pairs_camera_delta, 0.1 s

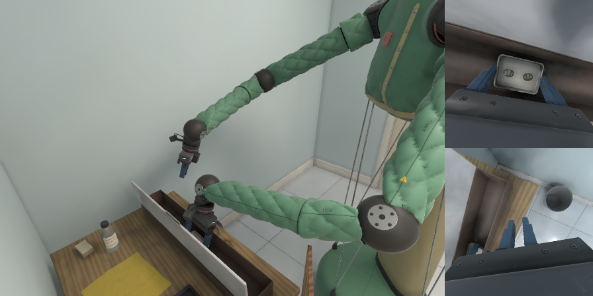R -165 108 1079, -28 85 45, 21 -40 89, 16. L -95 327 902, -23 94 26, -68 -34 64, 89. Camera 1487, -6 -89 -45

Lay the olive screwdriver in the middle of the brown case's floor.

R: position x=+0 y=+0 z=+0 rotation rx=+0.0 ry=+0.0 rz=-0.1 | L: position x=+1 y=+7 z=+3 rotation rx=+0.4 ry=+0.0 rz=+0.6 grip=-6
